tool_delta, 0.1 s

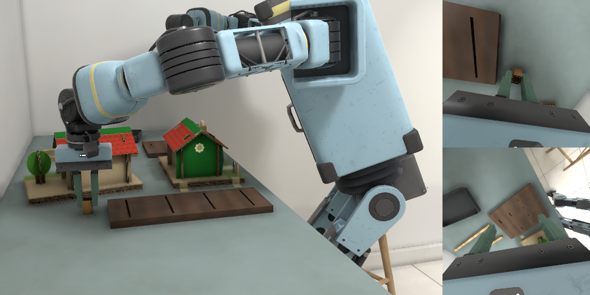R -136 174 1536, 1 100 0, 99 -1 -13, 89. L -285 347 912, 0 100 0, -97 0 -23, 20. Base. Camera 361, 0 24 97, 100 -1 0

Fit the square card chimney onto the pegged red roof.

R500500500 L499499483500500500498 B500500500
